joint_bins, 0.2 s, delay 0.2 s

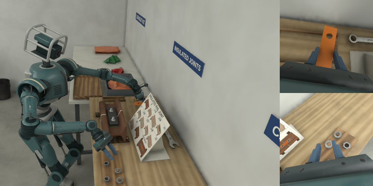R joints 81 60 -91 96 -137 55 66, 617 -359 115, 71 -15 -69, -22 -98 -1, 36. L joints 69 41 -66 72 -133 68 47, 676 335 97, 56 15 -81, 28 -96 1, 45. Torso joints 396. Base. Camera 890 -1324 1018, -15 88 -45, 97 21 9

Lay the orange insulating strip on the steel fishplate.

128 128 128 128 128 128 128 83 132 146 135 159 150 134 104 76 128 128 128 128
